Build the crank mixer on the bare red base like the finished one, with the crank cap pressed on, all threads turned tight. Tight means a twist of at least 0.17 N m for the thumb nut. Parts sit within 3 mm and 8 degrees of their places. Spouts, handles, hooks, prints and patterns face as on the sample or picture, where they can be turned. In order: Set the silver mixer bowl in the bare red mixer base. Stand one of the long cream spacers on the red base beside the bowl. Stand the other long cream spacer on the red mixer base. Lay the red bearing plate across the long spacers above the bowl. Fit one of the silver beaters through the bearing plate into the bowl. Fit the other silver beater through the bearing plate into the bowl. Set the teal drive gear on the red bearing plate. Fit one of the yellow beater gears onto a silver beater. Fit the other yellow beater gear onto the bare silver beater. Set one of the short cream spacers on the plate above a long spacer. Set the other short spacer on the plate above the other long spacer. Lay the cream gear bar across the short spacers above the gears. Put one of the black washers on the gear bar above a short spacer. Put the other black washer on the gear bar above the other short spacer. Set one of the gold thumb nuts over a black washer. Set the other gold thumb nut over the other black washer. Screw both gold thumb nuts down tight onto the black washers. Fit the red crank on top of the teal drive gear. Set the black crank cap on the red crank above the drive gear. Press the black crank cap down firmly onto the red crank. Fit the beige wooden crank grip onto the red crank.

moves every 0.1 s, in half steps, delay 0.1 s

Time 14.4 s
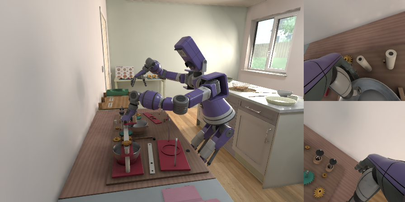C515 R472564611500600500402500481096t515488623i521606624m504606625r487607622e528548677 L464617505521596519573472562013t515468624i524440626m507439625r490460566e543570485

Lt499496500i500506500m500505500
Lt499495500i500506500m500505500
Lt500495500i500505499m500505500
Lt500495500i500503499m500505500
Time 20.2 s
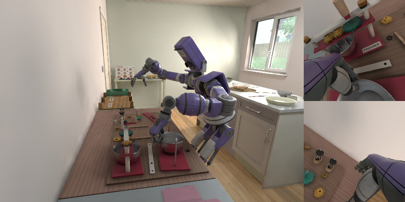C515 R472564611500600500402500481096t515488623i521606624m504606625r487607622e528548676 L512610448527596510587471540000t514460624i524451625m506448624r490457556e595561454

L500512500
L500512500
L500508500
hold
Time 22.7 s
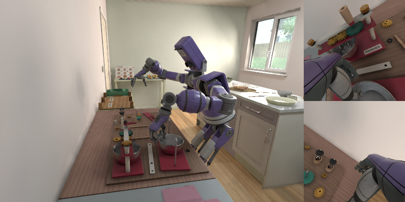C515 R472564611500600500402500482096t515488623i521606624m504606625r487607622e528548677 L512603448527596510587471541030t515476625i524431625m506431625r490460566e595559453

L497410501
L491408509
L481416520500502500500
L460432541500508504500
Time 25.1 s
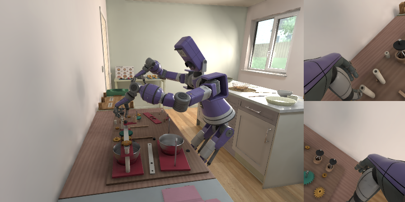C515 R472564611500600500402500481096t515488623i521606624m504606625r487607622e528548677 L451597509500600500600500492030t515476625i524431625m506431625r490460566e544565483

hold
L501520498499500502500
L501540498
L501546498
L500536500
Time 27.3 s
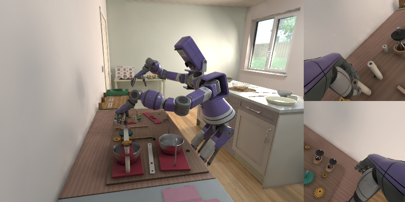C515 R472564611500600500402500481096t515488623i521606624m504606625r487607622e528548677 L451608509500600500600500492013t515468624i524439625m506441625r490460566e546571483

Lt501489496i499506498m500504498r500500497
Lt501489497i499508498m500505498r500500497
Lr500500497
Lr500500497
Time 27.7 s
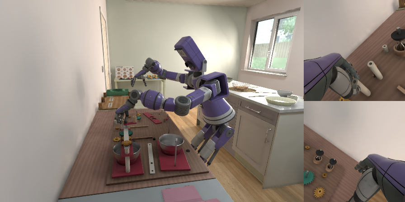C515 R472564611500600500402500481096t515488623i521606624m504606625r487607622e528548677 L451608509500600500600500492010t515465624i524440625m506441625r490460562e546571483

Lt502488496i498507497m500505498r500499497
L500498500t502487496r500499497
L500488500
L500478500i499508498m500506498r500499498
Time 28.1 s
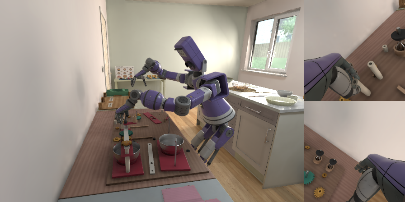C515 R472564611500600500402500482096t515488623i521606624m504606625r487607622e528548677 L451607509500600500600500492010t515465624i524440625m506441625r490459558e545571483

L500472500
L500476500t502486495i498509497r500499499
L500484500m499506497r500499499
hold
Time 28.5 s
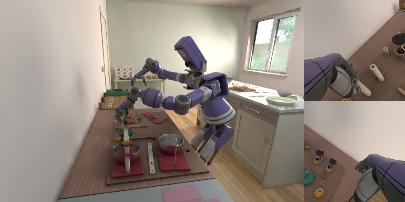C515 R472564611500600500402500482096t515488623i521606624m504606625r487607622e528548677 L451602509499600500600500492010t515465624i524440625m507442625r490458556e545569483

Lt503485495
Lm500506497
R500498500 L500498500i498509497
R500486500e495506493 L500486500e500498504
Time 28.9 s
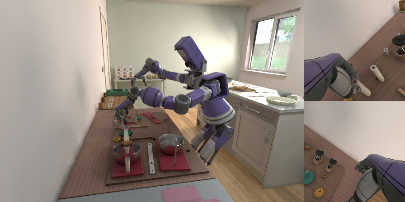C515 R472564611500600500402500482096t515488623i521606624m504606625r487607622e528548677 L451602509500600500600500492010t515465624i524440625m506442625r490457555e545569483

R502466501499500502500e492506485 L500466500499500502500e499494515
R502450501e490496479 L498446499e501484525
R502438501501500503500e492484476 L497434501501500503500e499474529
R502452501e496480480 L501450503e501472525
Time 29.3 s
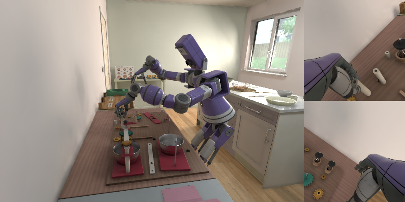C515 R472557611499600499402499481096t515488623i521606624m504606625r487607622e527548674 L451595509498600499600502492010t515465624i523440625m506442625r490457555e545567485

R501456498500500500500e500478482 L500456500e503470526
R501464498e503478484 L501464498e504468529
R498468499e506480483 L500472500e506468534
R497490501501500498500e509492482 L502494501499500497500e507476535
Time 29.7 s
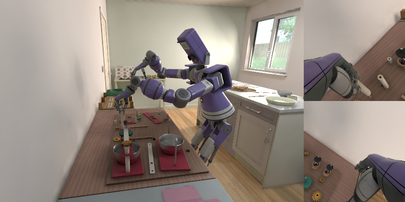C515 R473547611498600499402498481096t515488623i521606624m504606625r487607622e527542669 L451584509498600500600502492010t515465624i523440625m506442625r490457555e545559492

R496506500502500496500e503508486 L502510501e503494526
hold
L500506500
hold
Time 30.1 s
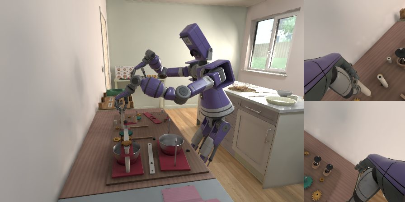C515 R472548611501600500402501482096t515488623i521606624m504606625r487607622e527544667 L451586509500600500600500492010t515465624i523440625m506442625r490457555e546559496

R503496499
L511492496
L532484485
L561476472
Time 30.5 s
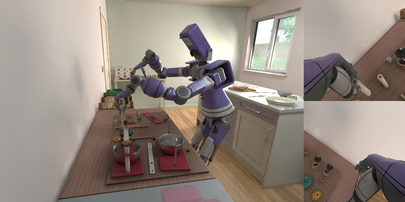C515 R472547611500600500402500481096t515488623i521606624m504606625r487607622e527543667 L453584509499600500600501492010t515465624i523440625m506442625r490457555e548560493

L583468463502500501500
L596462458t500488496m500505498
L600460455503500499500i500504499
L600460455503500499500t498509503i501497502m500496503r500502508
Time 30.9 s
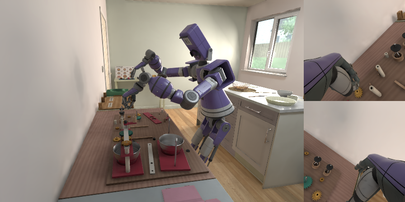C515 R472547611500600500402500481096t515488623i521606624m504606625r487607622e527543667 L470578501498600500600502492000t516455621i522445624m506447622r490457555e561564480

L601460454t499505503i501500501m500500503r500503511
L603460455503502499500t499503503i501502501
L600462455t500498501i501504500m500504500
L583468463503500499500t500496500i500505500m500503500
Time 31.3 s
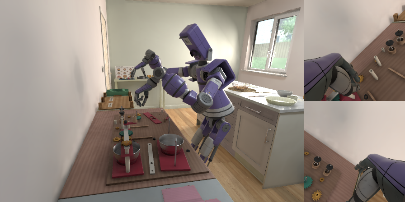C515 R472547611500600500402500481096t515488623i521606624m504606625r487607622e527543667 L490570492497600501600503491000t515460624i524446625m506447625r490460566e577563468

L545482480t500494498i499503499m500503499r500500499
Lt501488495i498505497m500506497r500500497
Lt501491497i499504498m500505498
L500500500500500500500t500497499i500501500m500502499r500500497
